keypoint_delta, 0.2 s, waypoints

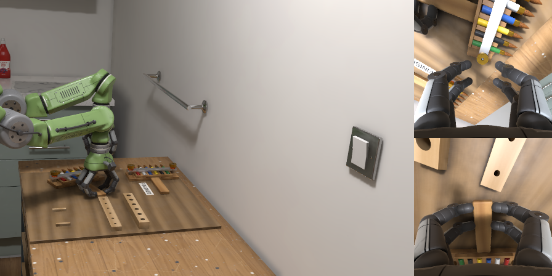R -294 691 1637, 0 100 0, -74 0 -68, 27, tips 18 -22 130, 18 21 129, -18 21 129, -18 -22 129. L -325 606 1814, 0 100 0, -86 0 51, 41, tips 18 29 146, 18 -28 147, -18 -28 147, -18 28 147. Base. Camera 701, 3 27 96, 100 -9 0

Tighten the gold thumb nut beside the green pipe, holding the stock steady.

R500500500489499490511499510t500505498i500491497m500491496r500510496 L501511500494499500505499500t500500501i500500500m500500500r500500500 B500500500
